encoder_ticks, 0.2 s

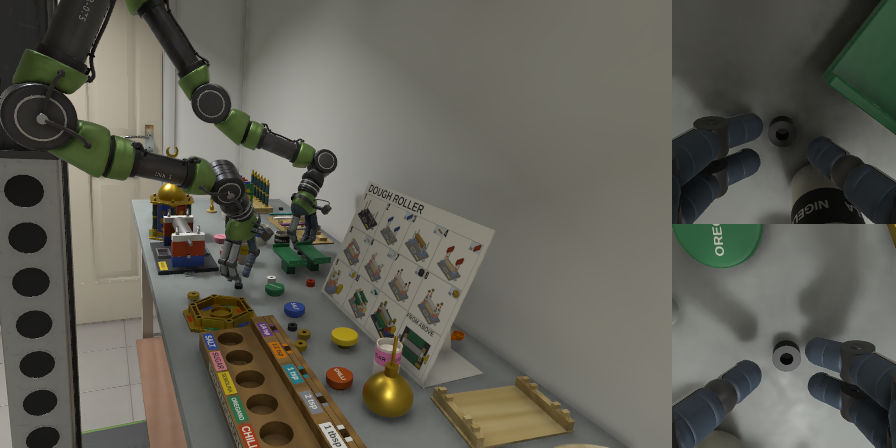R joints -12 -31 107 24 -42 142, 295 -144 35, -1 0 -100, -80 -61 1, 26, tips 0 -22 146, 12 21 146, -12 21 146. L joints -15 27 45 28 -101 43, 524 55 36, 1 0 -100, -86 -51 -1, 26, tips 0 22 145, 12 -21 147, -12 -21 146. Torso joints 837. Base. Camera 25 -1148 456, 43 86 -26, 90 -42 10
1909,1696,3266,2321,1571,3662,26,0,-22,146,12,21,146,-12,21,146,1883,2357,2558,2361,904,2542,26,0,22,145,12,-21,147,-12,-21,146,837,0,0,2048

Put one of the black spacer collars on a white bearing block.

1909,1696,3266,2322,1571,3662,26,0,-21,145,12,20,146,-12,20,146,1884,2364,2534,2361,919,2536,26,0,23,146,12,-21,147,-12,-20,147,837,0,0,2048
